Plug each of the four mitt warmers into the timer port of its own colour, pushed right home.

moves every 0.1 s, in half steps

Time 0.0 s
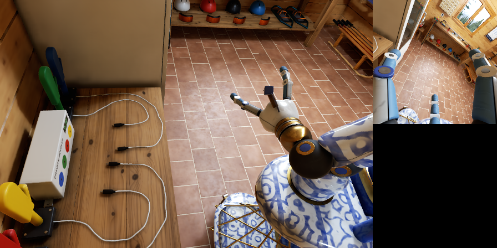C551 R566605367494528596599489509142t500418647i571541647m429541647e637545325

hold
Rt500506500i495497500m505497500
R497500499t500512500i490494500m510494500
R496502499t500511500i490494500m510494500
Rt500509499i491495499m509495499
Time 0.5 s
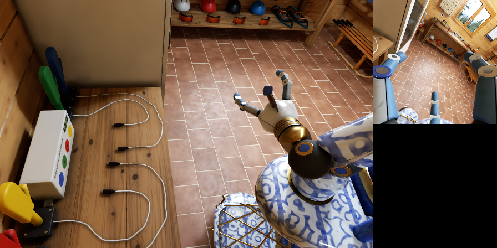C551 R565605367494528596599489509124t500430647i560535647m440535647e636545325

Rt500506500i491495500m509495500
Rt500505500i490495500m510495500
Rt500506500i490494500m510494500
Rt500507500i490494500m510494500 B504497500
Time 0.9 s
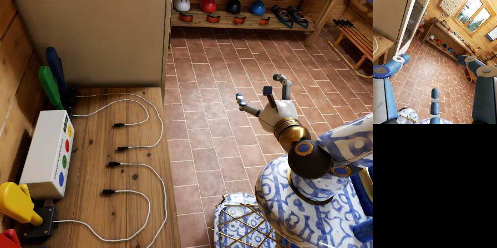C551 R565605367494528596599489509101t500438647i549528647m451528647e636545325

Rt500508500i490494500m510494500 B513489500
Rt500508500i490494500m510494500 B523480500
Rt500508500i490494500m510494500 B530475501
R499500503t500508500i490494500m510494500 B529476501
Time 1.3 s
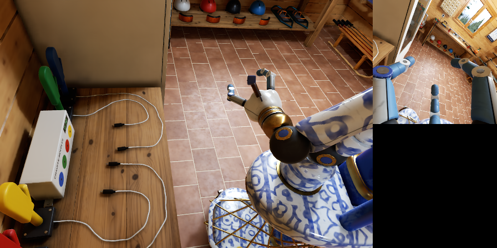C551 R558605375494528596599489509080t500446647i539522647m461522647e628545333

Rt500508500i489494500m511494500 B521482500
Rt500510500i489494500m511494500
Rt500512500i489494500m511494500
Rt500512500i489494500m511494500
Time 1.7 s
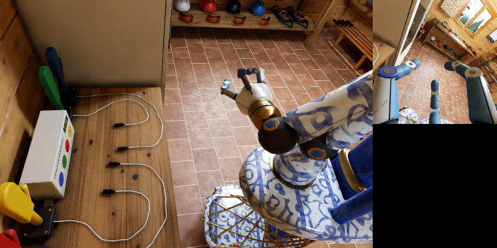C551 R553605380494528596599489509053t500458647i526515647m474515647e623545338

Rt500512500i490494500m510494500
Rt500513500i495497500m505497500
Rt500513500i496498500m504498500
Rt500507500i498499499m502499499
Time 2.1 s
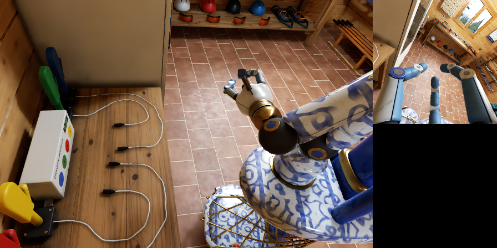C551 R553605379494528596599489509027t500476647i518510647m482510647e624545337

Rt500503498i493496497m507496497
Rt500503500i499499500m501499500
Rt500502499i498499499m502499499
Rt500505499i496498498m504498498
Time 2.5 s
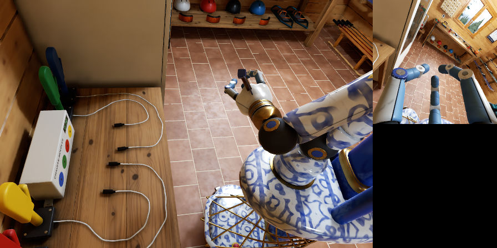C551 R553605380494528596599489509020t500479646i514508646m486508646e624545337

R498500501t500502501i502501501m498501501
R488506502495498504500t500501500i500499500m500499500
R472516505490496507500t500503498i496498498m504498498
R454526508483494514500t500500501i502501501m498501501e479496519
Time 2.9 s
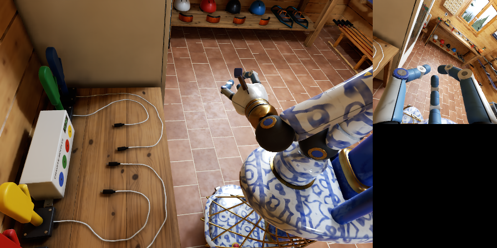C551 R549608380492533594599493511014t500482645i512507645m488507645e622545338

R435536508474490519500t500499501e470494526
R419546509468490525500e463494528
R404554507463490528500e453496530
R387564508458488532500e444500530
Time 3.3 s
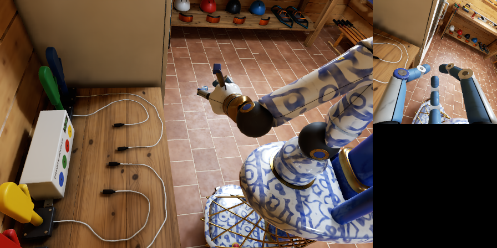C551 R533617381481549585598511516021t500481647i516509647m484509647e613544344

R377570507454490535500
R368574506451492538500
R364578507451492538500e421514521
R360580508451492538500e413520510
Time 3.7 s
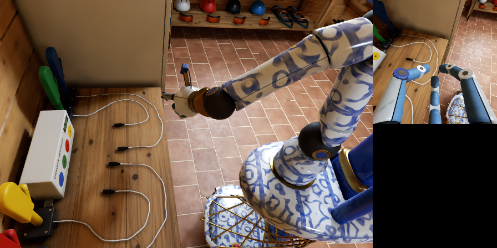C551 R502635383460568562589544511021t500481647i516509647m484509647e596546351

R364580507451492538500e408528502
R372578513453494536500e406534494
R385570513458492532500e409540483
R394562510462488527500e409548470
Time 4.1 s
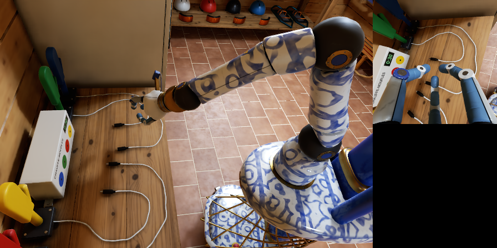C551 R478649384443572540578563498021t500481647i516509647m484509647e576553350

R409550505464484520500e416552459
R425536496468482512500e424556446
R440520488473480506500e432560436
R452510475479478498500e441564431
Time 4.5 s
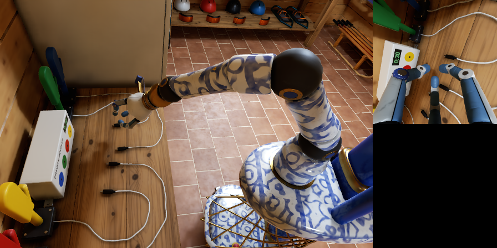C551 R462659383434573516573568492021t500481647i516509647m484509647e560565339

R468500466482476491500e452566427
R486494454486476483500e463564428
R500486448492478480500e473560429
R511480442494482475500e482558430
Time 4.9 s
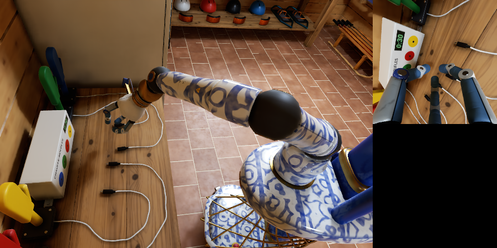C551 R459658372443582496582557500021t500481647i516509647m484509647e551578324

R519478440498486473500e490556434
R523476440502488472500e496550440
R526476444504492474500e499544450
R527478452505494477500e503538457
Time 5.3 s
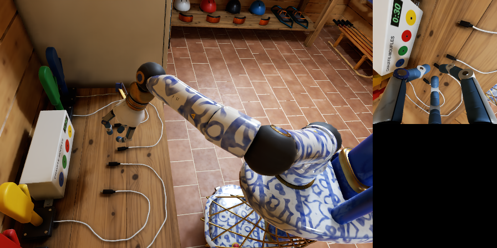C551 R464653359460592495591540507021t500481647i516509647m484509647e550588311

R525480459505496482500e504532465
R520484469503498484500e503524476
R512490479503500489500e502514485
R506496492e500506494
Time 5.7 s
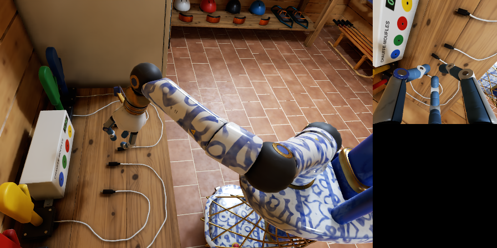C551 R468650353469595497595531509021t500481647i516509647m484509647e551594305

R503498497
hold
hold
hold
R497510499
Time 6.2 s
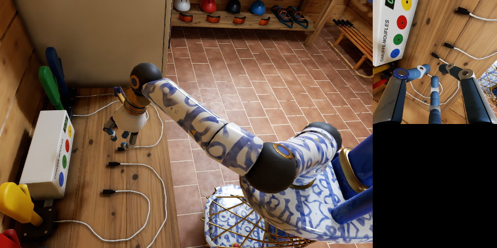C551 R468650353470595497595531509021t500481647i516509647m484509647e551594305

R494522495
R491542492
R490558488502498499500
R489568487
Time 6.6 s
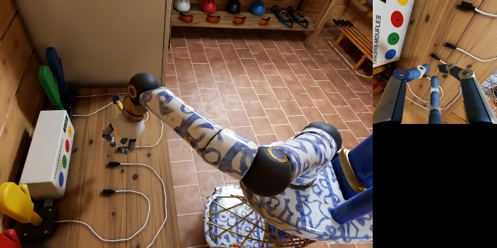C551 R467658352470595497595530510021t500481647i516509647m484509647e550597304

R492568488
R496550493e494526494
R499530498e494522495
R500514500
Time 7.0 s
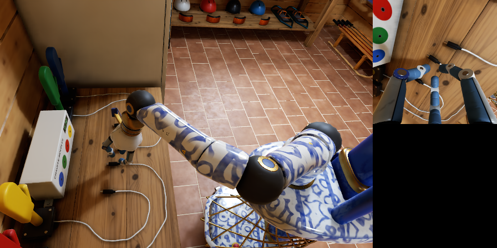C551 R466669350470595497595530510021t500481647i516509647m484509647e549603302

hold
hold
hold
R494506500501500496500
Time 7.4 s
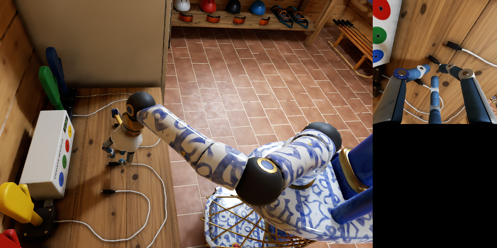C551 R465670350470595497595530510021t500481647i516509647m484509647e549604302

R485516500500500492500
R480532502500498485500
R478542503501498483500
R484540503503500489500
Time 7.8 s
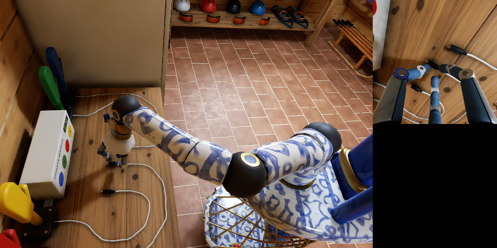C551 R462677350480598498597520511021t500481647i516509647m484509647e543608308

R492536500501500496500
R498524501
R500516500
R497512499499500503500
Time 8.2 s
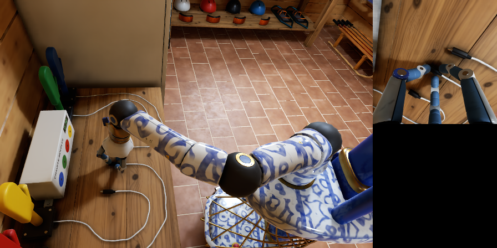C551 R461681350480598498597520511021t500481646i516509647m484509647e542611309

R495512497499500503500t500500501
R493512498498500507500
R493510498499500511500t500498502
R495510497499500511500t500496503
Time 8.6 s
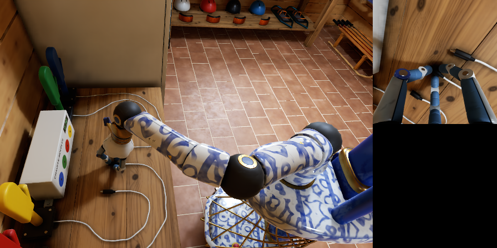C551 R459681350474596497596526511019t500485645i516509647m484509647e543611308

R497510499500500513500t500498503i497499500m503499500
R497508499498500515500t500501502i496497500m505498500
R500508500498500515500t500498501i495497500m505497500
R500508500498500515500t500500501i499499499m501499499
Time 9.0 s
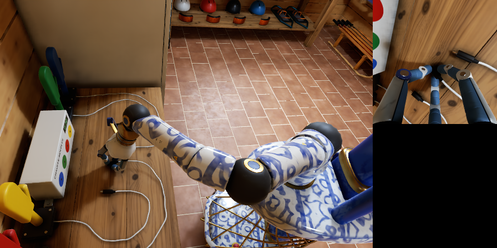C551 R459681350463593496592537511015t500484646i513507647m487508647e545609305

R502506499498500515500t500504498i495498497m506496496
R501504497497498516500t500507497i494497496
R502502499498500515500
R501502502499500511500t500507497i495496497m506497497
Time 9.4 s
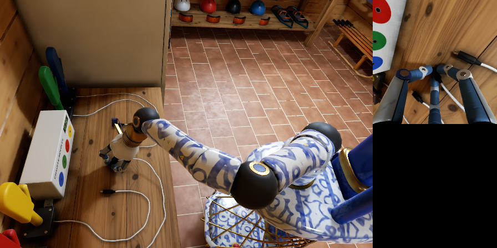C551 R459682350453588494588547510012t500486645i511506645m488507646e548607302

Ri494496497m507497497
Rt500506498i492495496m509496496
hold
Rt500507497i491494495m511495495
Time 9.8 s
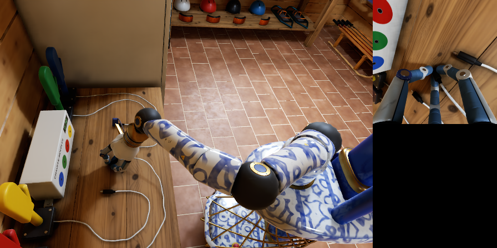C551 R459682350452588494587548510011t500486645i511506645m488507646e548607302

R491500499
R480500498i491495495m510495495e493514504
R474502496m509495495
R474502496t500505498i493497497m507496497
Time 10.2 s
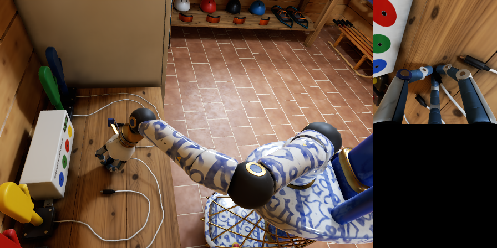C551 R455682349453588494587548510010t500487645i511505645m489507646e547609303

R483500499t500502499i498499499m502499499
Rt500499500i501500500m499500500
Rt500499500i501500500m499501500
Rt500498500i501501500m498501500
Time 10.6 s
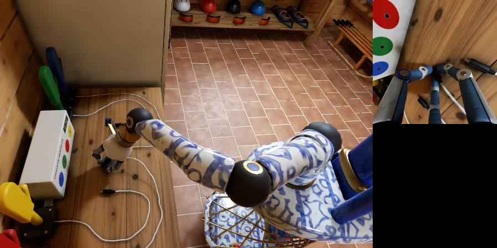C551 R453682349452588494587548510013t500485646i513506646m488507646e546610304

Rt500497500i502501500
Rt500494500i505503500m494504500
Rt500493500i507505500m492505500
Rt500495501i507506501m491506501
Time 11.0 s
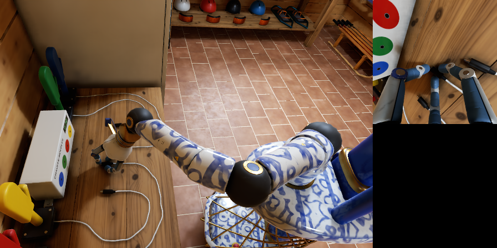C551 R453682349452588494587548510024t500478646i517508645m483509645e546610304

Ri507506501m492505502
Ri506506501m493504502
Ri505505501m494504502
Ri504505502
R500502500m496504503
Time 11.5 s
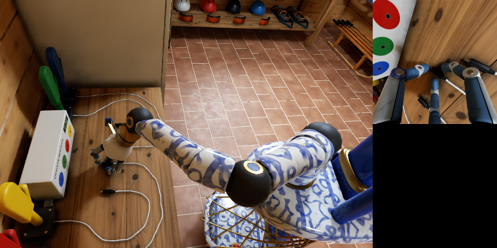C551 R453681349452588494587548510031t500477647i521511645m479511645e546610304

R500500500i503504503
R500492500
R502484499501500497500t500503500i501502502m499501501
R506472500501500491500t500504500i496497500m505497500
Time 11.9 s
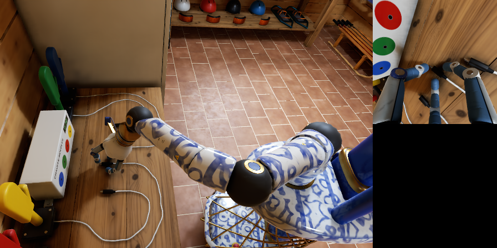C551 R453680349453588494587547510035t500478647i523514648m477514648e546609304

R511460501501500483500i494496499m507496499
R518460503502500479500i496497498m504498498
R521462506504500478500t500505498i493496497m507496497
R520474504503500482500t500501500i498499500m501499500
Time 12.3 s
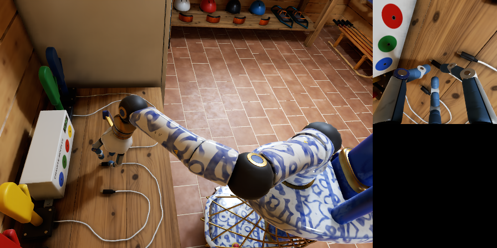C551 R457672350465594496593535511023t500482646i517510646m483510646e545605306

R514484504501500489500t500499501i499499501
R507494502501500496500t500498501
hold
hold
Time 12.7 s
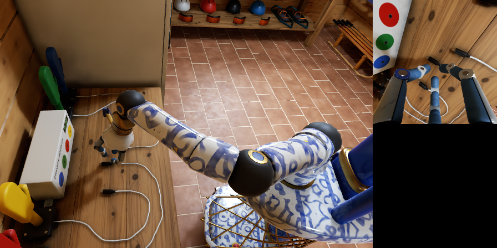C551 R459670350470595497595530511022t500481647i516509647m483509647e545604307

hold
R496508499501498496500
R489516499501496491500
R483532499502494485500
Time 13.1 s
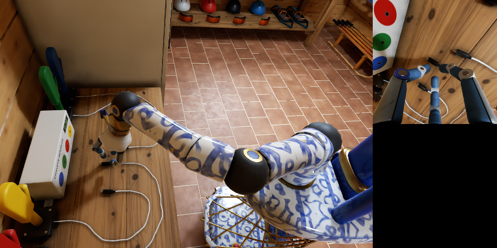C551 R458672350474597497596526513022t500481647i516509647m483509647e544606309

R483542499501492483500
R487540500500494487500
R496534499
R500524500
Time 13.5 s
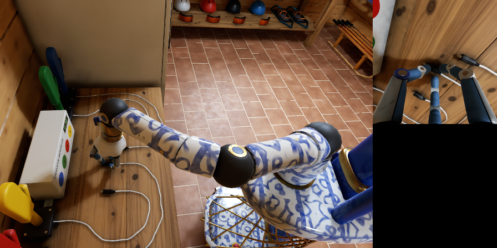C551 R456680350482598496597519517022t500481646i516509647m483509647e539612314

R500516500
R496516499501500502500
R494516500501500502500t500499501
R494514500500500506500
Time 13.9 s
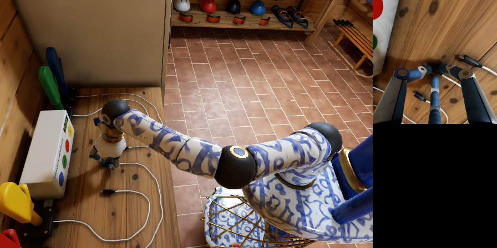C551 R455680350478598496596522517020t500485645i516509647m483509647e539612314

R494512500497500509500t500496503
R496510499497500511500t500494503e509504482
R496510501499500511500t500497503i497498500m503498500
R500506500498500513500t500499500i495497500m505497500
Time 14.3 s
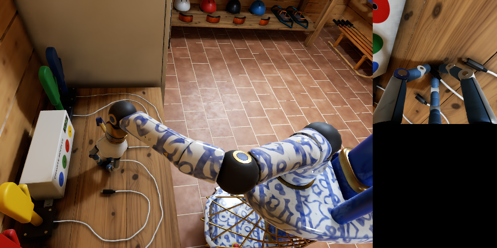C551 R454681350470595495594531517020t500481647i515509647m484509647e541611311

R500504500497500516500
R500504500497500518500t500501500
R500502500499502517500t500506498i495497497m505497497
R502500499497502518500t500508497i494497496m506497496
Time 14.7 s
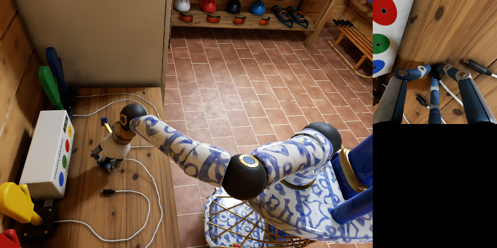C551 R453681349458591493589542515014t500482646i511506646m488507646e544609307

R502500499497500516500t500508497i494496496m507496496
R503500501i494496496m507496496
R501500502501500504500t500507497i493495496m508495496
Rt500508497i492495495m509494495
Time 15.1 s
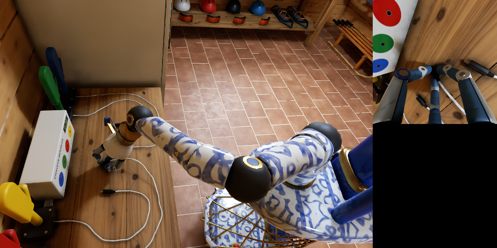C551 R453681349453588492586548515012t500484646i510506645m489507646e545608305

Rt500509497i491494495m510494495
Rt500510496i490494494m511493494
R500494500t500510495i489493493m512493493
R501486502499500504500t500511495i488493493m513492493
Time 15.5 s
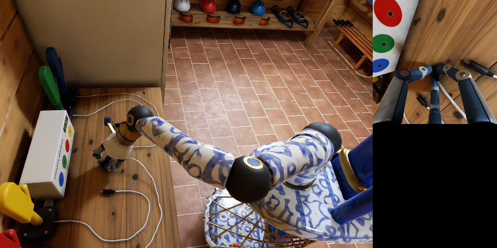C551 R453680349452587492586548515009t500485646i510505645m490506645e545608305

R497478505498500513500t500511494i487492492m514492492
R494472506496500522500t500512494i487492493
R485470513494500529500t500513494i487492492m514491491
R476472518494500533500t500514493i486491491m515490490
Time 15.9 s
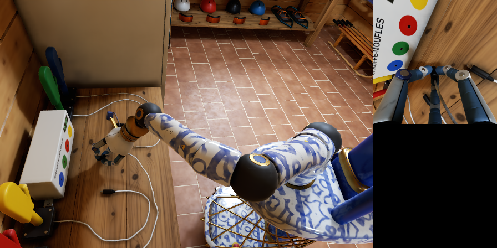C551 R451674351438578489577563513008t500485646i509505645m490506645e547604304

R468480525494500533500i485491490
R464488526494500535500t500515491i484490489m516489488e484518516
R460496525494500535500t500516491i483490489m517488488e480530517
R458502521494498535500t500517491i482489488m518488487e478540517
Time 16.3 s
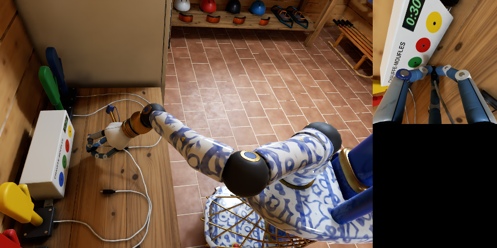C551 R442672356421560486559580510008t500486646i509505645m490506645e544607308

R458506519494500535500t500517490i481489487m519487486
R459508515494500533500t500518489i481488486m520487485
R464508507496500528500t500519489i480488486
R470506503496500520500t500520489i479487485m522486484
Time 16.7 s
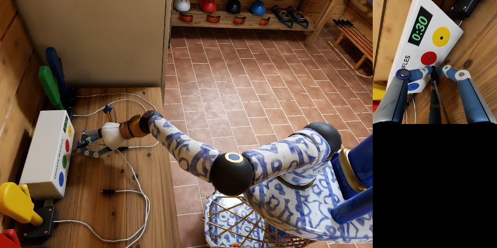C551 R434673359410541484540591507008t500486645i509505644m490506645e540616312

R479504500497500511500t500520488i479486484m522485483
R485502498t500521488i478486483m523485482
hold
hold
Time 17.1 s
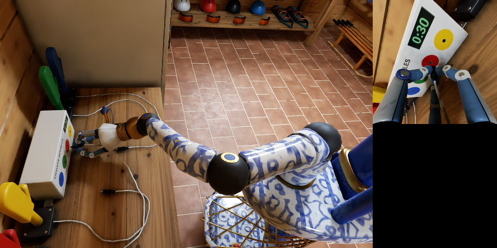C551 R431673359409538484537593506007t500486645i508505644m491506645e539618313

hold
R496502501498498513500t500519489i481487486m520486485
R492502502497498524500t500515492i486490491m515489489
R489504504496498528500t500516491i485489489m517488488
